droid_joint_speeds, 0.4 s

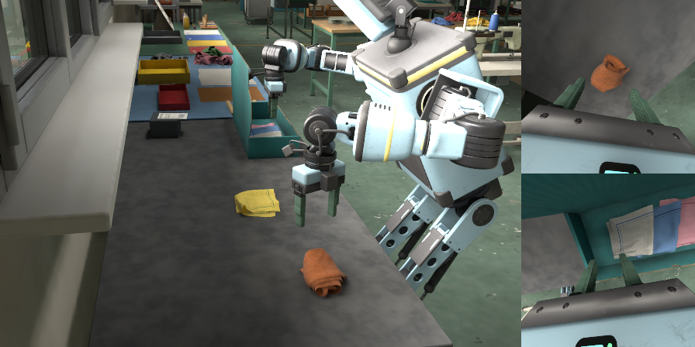R joints 101 71 -64 122 90 -101 50, 417 -349 151, 2 -1 -100, -1 -100 1, 40. L joints 134 72 -103 97 95 -92 -42, 483 464 161, 0 1 -100, -92 -40 0, 80. Torso joints 395. Base. Camera 801 1470 710, -17 -90 -40, -98 18 2

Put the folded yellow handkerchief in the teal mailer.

[0.01, -0.10, 0.01, 0.04, 0.00, -0.04, 0.13, 0.64, 0.00, 0.00, 0.00, -0.01, 0.00, 0.00, -0.01, 0.27, 0.000, 0.000, 0.000, 0.000]
